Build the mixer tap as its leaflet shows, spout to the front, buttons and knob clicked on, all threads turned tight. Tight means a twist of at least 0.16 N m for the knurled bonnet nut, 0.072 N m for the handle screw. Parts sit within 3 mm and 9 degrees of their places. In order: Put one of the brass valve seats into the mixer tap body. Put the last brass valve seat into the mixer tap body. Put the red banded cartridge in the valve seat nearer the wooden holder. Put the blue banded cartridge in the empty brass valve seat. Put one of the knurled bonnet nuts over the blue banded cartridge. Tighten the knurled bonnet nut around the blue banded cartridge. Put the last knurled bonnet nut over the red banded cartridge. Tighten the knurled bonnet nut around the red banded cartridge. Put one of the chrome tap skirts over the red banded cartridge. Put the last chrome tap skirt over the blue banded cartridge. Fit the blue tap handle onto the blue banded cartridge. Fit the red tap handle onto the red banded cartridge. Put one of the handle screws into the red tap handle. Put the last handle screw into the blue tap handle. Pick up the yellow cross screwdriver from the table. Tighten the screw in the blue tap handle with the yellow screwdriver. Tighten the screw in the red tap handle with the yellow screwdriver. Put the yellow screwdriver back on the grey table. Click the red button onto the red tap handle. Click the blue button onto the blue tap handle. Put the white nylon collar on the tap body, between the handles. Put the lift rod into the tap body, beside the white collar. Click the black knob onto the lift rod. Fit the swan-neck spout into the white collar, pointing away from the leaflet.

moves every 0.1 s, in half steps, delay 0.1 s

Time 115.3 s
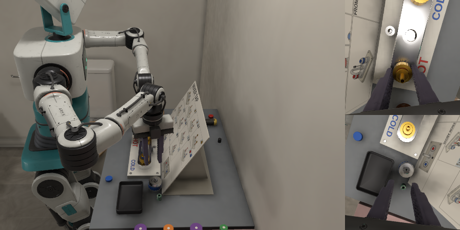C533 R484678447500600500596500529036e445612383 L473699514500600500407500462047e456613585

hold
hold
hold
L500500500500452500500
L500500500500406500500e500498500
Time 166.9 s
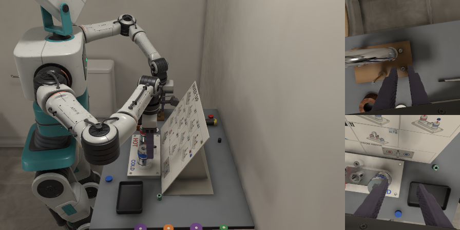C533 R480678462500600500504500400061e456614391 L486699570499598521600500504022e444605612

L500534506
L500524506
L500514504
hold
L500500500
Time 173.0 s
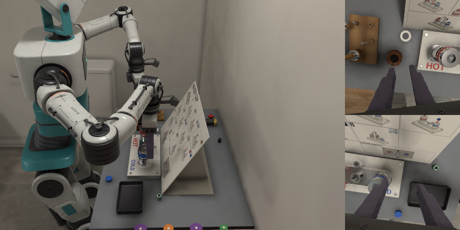C533 R480678462500600500504500400061e456614391 L463678543502600499529499404030e440596615

L498500502502500502500
hold
L502500500
B500500497
B500500486
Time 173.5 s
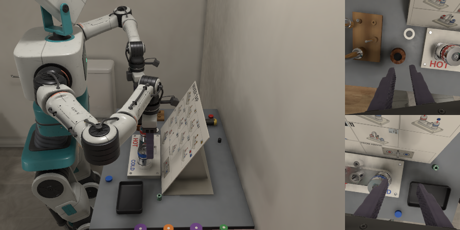C533 R480678462500600500504500400061e456614391 L462678545500600500529500404030e440596615

B500500472
R500500498 L500500498 B500500458
R500500498500502500500 B500500446
R498500498 L500500498 B500500437
B500500431
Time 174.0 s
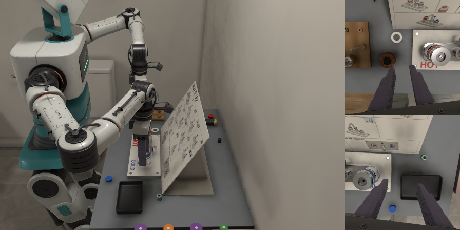C533 R474678450500600500491500400061e441614382 L466678535500600500517500402030e453596607

B500500428
B500500428
B500500432
B500500439
R500500500 B500500449
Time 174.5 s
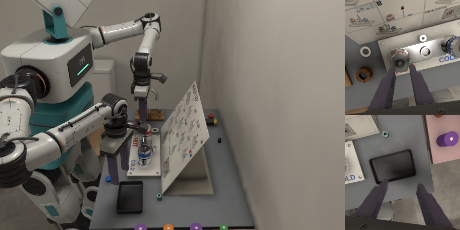C533 R456678427500600500465500406061e406614371 L471678511500600500491500400030e477596584

B500500461
B500500475
R502500502 B500500489
L500500502 B506500498
B513500501
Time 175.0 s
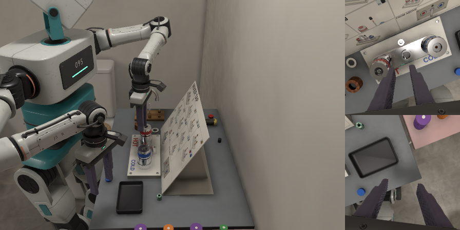C533 R445678418500600500453500412061e389614369 L470678499500600500478500402030e486596571

L504502500 B516500500
B510500500
hold
hold
hold
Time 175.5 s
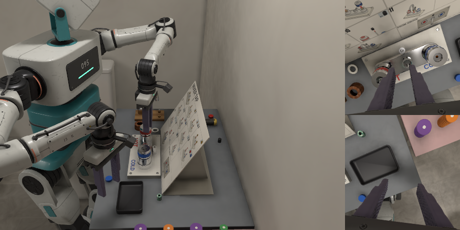C533 R451678417500600500453500412061e394615367 L476678498500600500478500402030e491597570

hold
hold
hold
L502500508500476498500
L506500518500450496500
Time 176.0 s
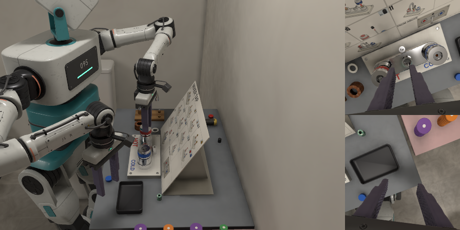C533 R450678417500600500453500412061e394614367 L475678498500600500478500402030e491597570

L510500536500430492500
L514500552502418490500
L518500564504412492500e486488546
L518502572504408492491e482486550
L518502578506408492500
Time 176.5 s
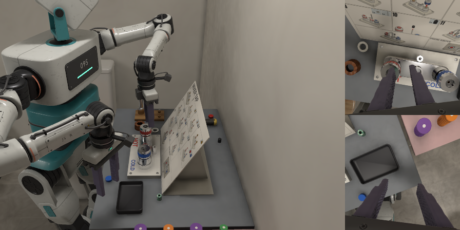C533 R450678417500600500453500412061e394614367 L478678509506600503542500409030e488595579

L518502584508410494500
L518502588510410496500
L518502590510410496500
L516502590510410498500e468506558
L516502592510408500500e462504560
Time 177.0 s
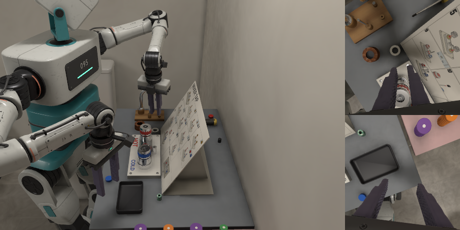C533 R450678417500600500453500412061e394615367 L483679532504599515596500474021e482595596

L516502592512410500500
L514504590512410502500
L512506586510410504500
L512506584508410506500
L510508580508410506500
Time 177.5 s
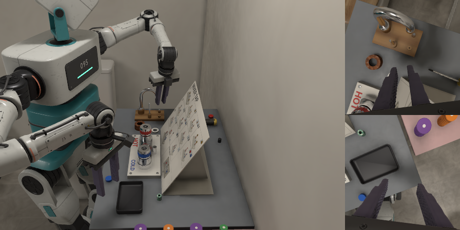C533 R450678417500600500453500412061e394615367 L487680557486597519582501557021e470599613

L510512576508412508500
L508514570506412508500
L506518562504410508500
L504524554502410510500
L502532542500414510500
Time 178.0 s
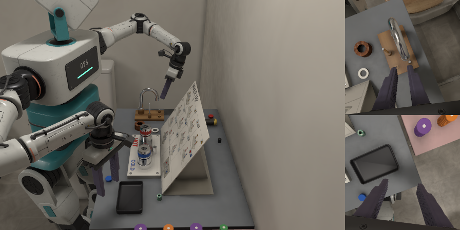C533 R450678417500600500453500412061e394615367 L490683577467595503511501599021e456607625

L494548524500424508500
L486560508500436506500
L484556498500460502500
L486542494500484500500
L492522494500496500500
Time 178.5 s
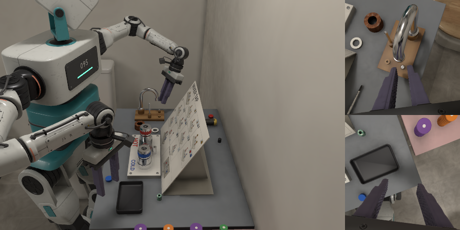C533 R450678417500600500453500412061e394615367 L488696583466592480448500586021e447612630

L498508498
hold
hold
L496514496
L492528494
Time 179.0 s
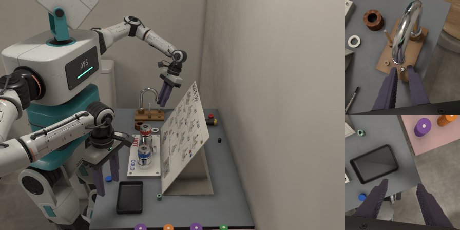C533 R450678417500600500453500412061e394615367 L487699582467592479447500585021e447612630

L490530494
L492524496
L496514498
hold
hold
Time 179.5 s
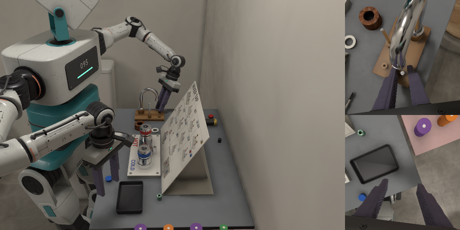C533 R450678417500600500453500412061e394615367 L485705581466592479447500585021e448612629

L500500500500500498486
hold
hold
hold
hold
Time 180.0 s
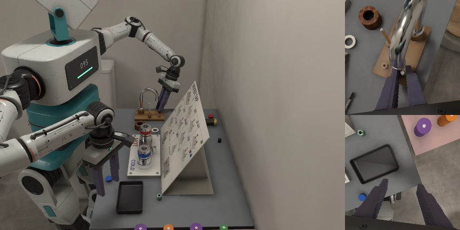C533 R450678417500600500453500412061e394615367 L485705581467592479447500585009e447612629

L500500500500500500497
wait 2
L506476502
L512448506
L520424510
L526412510500498502500
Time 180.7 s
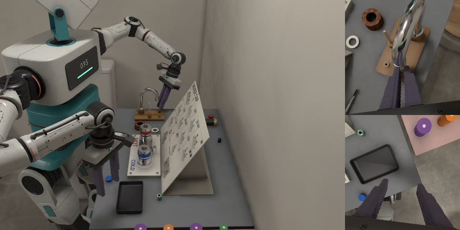C533 R450678417500600500453500412061e394615367 L486700581467592479447501585008e446612630

L528412494500496502500
L522418472500496502500
L510432444502496500500
L500448420500494500500e532482482
L494464404500492502500e538476478
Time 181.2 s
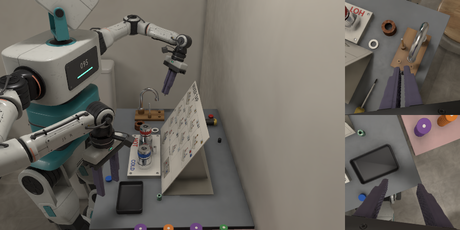C533 R450678417500600500453500412061e394615367 L492678576468592478444500583008e448610629

L490476396500492502500e544474474
L486484392500494500500
L482488392498494500500
L480492392498494500500
L480496392498494500500
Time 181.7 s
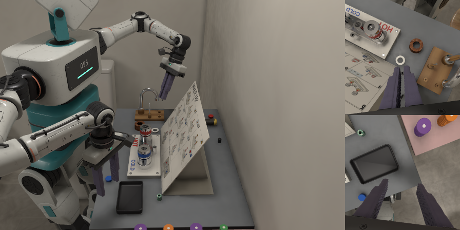C533 R450678417500600500453500412061e394615367 L489671548469592477439500579008e461603621

L482496390498494500500
L482498392498492500500
L480500392498492500500e554476430
L480502390498494500500
L480504390498494500500
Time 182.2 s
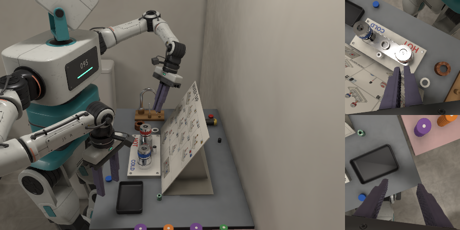C533 R450678417500600500453500412061e394615367 L483670519471592475434499575008e476597605

L480506392498492500500
L480510392498492500500
L478512392496492500500
L478522400496492500500
L480530414498492500500e518498420
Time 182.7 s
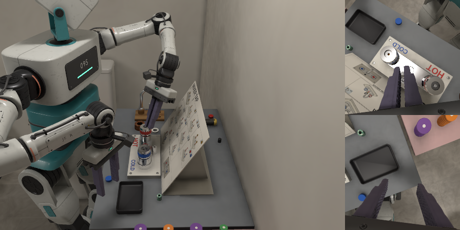C533 R450678417500600500453500412061e394614367 L477672489472592474430499571008e488595581

L484534442e512506442
L488532468498498498500
L494522488
L500508498
hold
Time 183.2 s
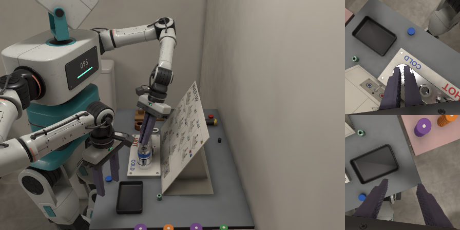C533 R450678417500600500453500412061e394614367 L472680476473592472427500569008e491596567

hold
L502510500
L504518500
L504520500500498500500
L502518500
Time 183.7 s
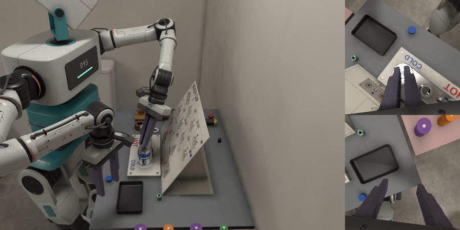C533 R450678417500600500453500412061e394614367 L473682476473592472427500569008e491597567

L500512500
hold
hold
hold
L500500500500500500511
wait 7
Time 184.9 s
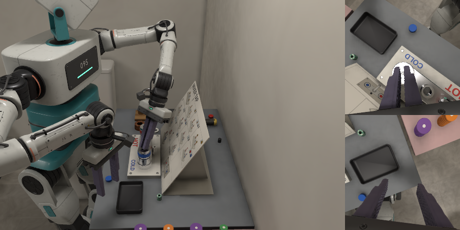C533 R450678417500600500453500412061e394614367 L473685476474592471427500568008e492599567

hold
hold
R498504512500498500500 L502486502500502500500
R492512532500494500500 L506460508
R488520556500490500484 L514436516500508500500
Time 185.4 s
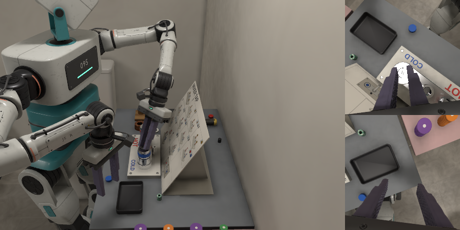C533 R450678418500600500454500411061e394615367 L473684476473592472427500568019e492598567

R484528576500486500500 L520418526502518498500
R482536586500484500500 L524412532504536496500
R480540588500484500500 L524414534504560494500
R482540586502486500500 L522428532504578492500
R482544586502486500500 L518446528504588490500
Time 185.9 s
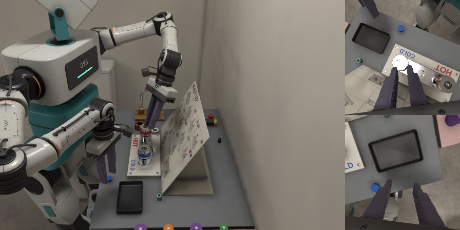C533 R446687438500600499465499406045e409620372 L479662483470593481448501586019e490591570

R484548578502486500500e566534546 L516462524504590490500
R486552568502488500500 L516472524502590490500
R490548548500490498500 L516480524498590488500
R492540528 L518484522496588488500
R496526512502498500500 L520486522494588490500e496488492
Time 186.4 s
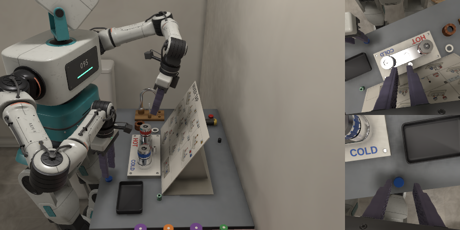C533 R442700457500600499477499403045e426630384 L484652490475597507529501596019e490588560

L522488524494590492500
L524490526492590492533
L526490526490588494500
L528490528490588496500
L530490530488590496500
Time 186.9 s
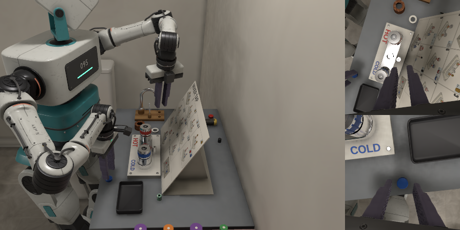C533 R441703458500600500477500403045e426633385 L490648497493599514591500542029e489587562

L532490534488590498500
L532490538490590502500
L534490542490590504500e492514558
L538490546490588504500
L542488554490588506500
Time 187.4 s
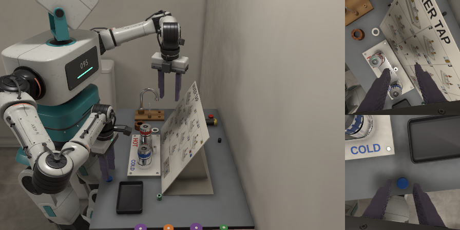C533 R441703458500600500477500403045e426633385 L498645506502600505591500459052e488592577

L546488560492590508500
L550486570494588508500e482504548
L556484578496584508500e480490540
L560484584498574508500e482484530
L562486586500558506500e486482520
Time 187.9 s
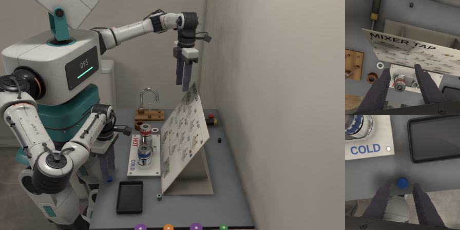C533 R441703458500600500477500403045e426633385 L512642524495600498533499405052e484594591

L564488586500538504500e486478516
L564488586500518502500e488486514
L564494584502506498500
L562506582
L552524568
